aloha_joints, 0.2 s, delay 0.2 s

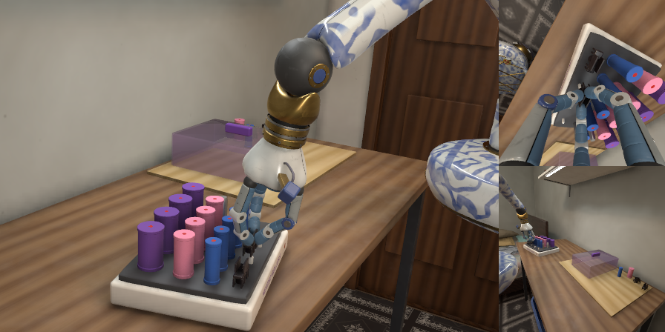R joints -73 53 -17 75 5 47 52, 371 507 99, 20 2 -98, 97 13 20, 12, tips 0 -5 145, 12 6 146, -21 11 146. Torso joints 544. Base. Camera 36 1164 445, 45 -84 -31, -87 -49 6
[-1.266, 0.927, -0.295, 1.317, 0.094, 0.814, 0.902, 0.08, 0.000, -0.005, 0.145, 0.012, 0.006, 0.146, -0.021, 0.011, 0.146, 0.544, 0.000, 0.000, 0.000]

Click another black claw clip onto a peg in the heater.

[-1.255, 0.942, -0.284, 1.317, 0.102, 0.805, 0.894, 0.00, 0.000, 0.000, 0.142, 0.001, 0.004, 0.141, -0.008, 0.007, 0.141, 0.544, 0.000, 0.000, 0.000]
